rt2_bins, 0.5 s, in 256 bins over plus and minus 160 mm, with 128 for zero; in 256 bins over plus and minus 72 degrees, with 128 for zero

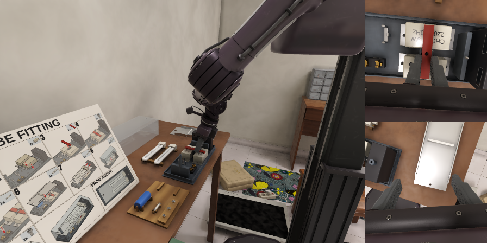R 334 -290 153, 41 11 -91, 26 -97 0, 84. L 355 -58 50, 28 -4 -96, -13 -99 1, 15. Base. Camera 214 703 454, 25 -90 -35, -96 -28 2

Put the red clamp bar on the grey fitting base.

0 128 128 128 128 128 128 61 128 128 128 128 128 128 186 128 128 128
